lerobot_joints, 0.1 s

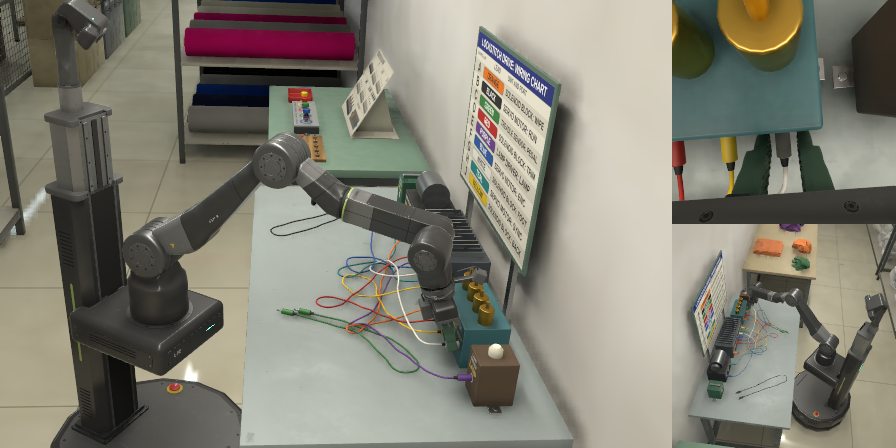R joints -8 56 42 8 66 -26, 796 66 54, 25 16 -96, 53 -85 0, 22. Torso joints 296. Base. Camera 1137 -1179 921, -40 81 -43, 88 47 5
{"j1.pos": -8.0, "j2.pos": 56.0, "j3.pos": 42.3, "j4.pos": 7.7, "j5.pos": 66.0, "j6.pos": -26.4, "grip.pos": 20, "t1.pos": 296.2, "forward.pos": 0.0, "left.pos": 0.0, "turn_left.pos": 0.0}

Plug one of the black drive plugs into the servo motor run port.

{"j1.pos": -8.0, "j2.pos": 55.4, "j3.pos": 42.6, "j4.pos": 7.7, "j5.pos": 66.3, "j6.pos": -26.4, "grip.pos": 20, "t1.pos": 296.2, "forward.pos": -0.1, "left.pos": 0.0, "turn_left.pos": 0.0}
